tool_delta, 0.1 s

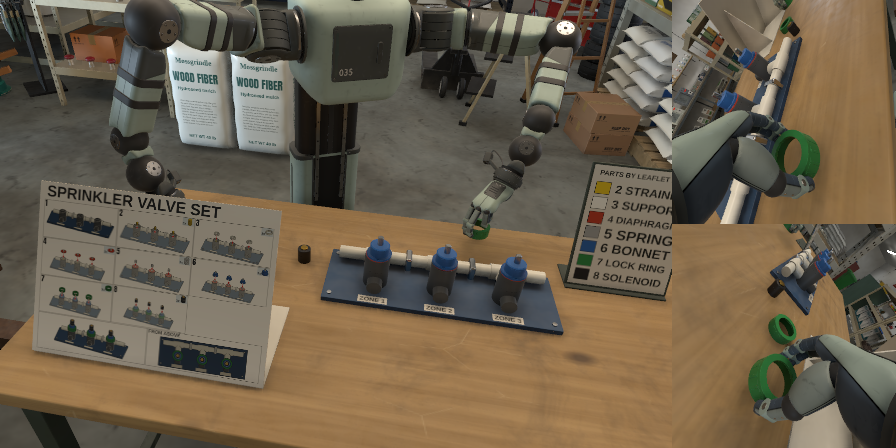R -253 660 802, -1 100 1, 96 1 -29, 54, tips 12 7 105, 20 73 105, 5 73 106, -8 35 49. L 361 653 918, -1 100 -1, 76 1 65, 54, tips 12 -6 105, 20 -73 105, 5 -72 105, -8 -35 50. Base. Camera 707, 3 58 81, 100 -4 0

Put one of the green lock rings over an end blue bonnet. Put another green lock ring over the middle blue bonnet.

R507537475500500492485t500507500i500497500m500496500r500500500 L479492462500500500485t500494500i500502500m500505499r500500500
